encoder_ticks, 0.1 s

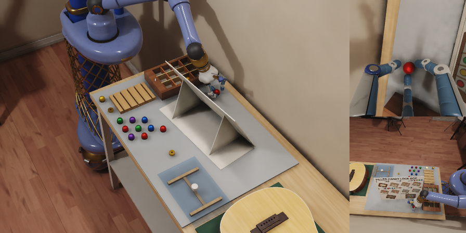R joints -57 71 -60 82 92 60 83, 619 296 33, 23 35 -91, -31 -86 -41, 36, tips 0 -26 147, 23 13 147, -23 13 147. Torso joints 531. Base. Camera 1756 -648 1441, -57 36 -73, 53 85 0
1405,2853,1367,2987,3095,2729,2995,36,0,-26,147,23,13,147,-23,13,147,531,0,0,2048

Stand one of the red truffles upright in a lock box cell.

1408,2860,1359,2961,3065,2744,3020,36,0,-26,147,23,13,147,-23,13,147,531,0,0,2048
